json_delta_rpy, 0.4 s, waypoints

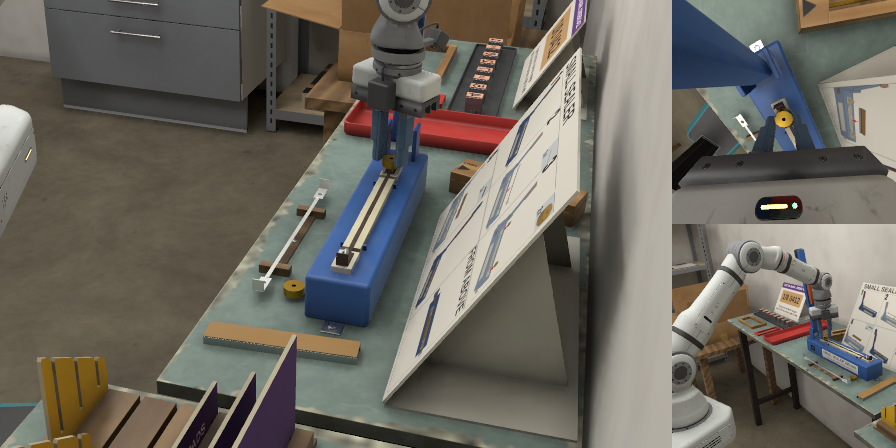R 701 -77 93, -1 0 -100, 76 -65 -1, 25. Base. Camera 506 -1198 592, 10 88 -47, 100 -9 4

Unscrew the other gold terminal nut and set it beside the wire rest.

{"arm": {"position": {"x": 5.1, "y": -0.7, "z": 0.7}, "rotation": {"roll": 0.1, "pitch": -0.7, "yaw": 58.2}, "grip": 0.18}}
